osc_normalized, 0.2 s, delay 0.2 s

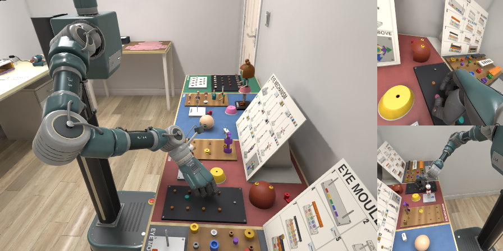R 474 -308 14, 21 12 -97, 66 -75 5, 9, tips 18 30 106, 18 65 108, 6 44 74, -10 40 66, -22 39 60. Base. Camera 473 -872 615, -8 85 -52, 100 8 -4

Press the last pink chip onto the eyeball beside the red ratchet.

[-0.004, 0.003, -0.037, 0.000, 0.000, 0.000, 0.84, -0.006, -0.014, 0.005, 0.000, 0.009, 0.005, 0.000, 0.000, 0.025, 0.000, 0.000, 0.019, 0.001, 0.000, 0.018, 0.000, 0.000, 0.000]
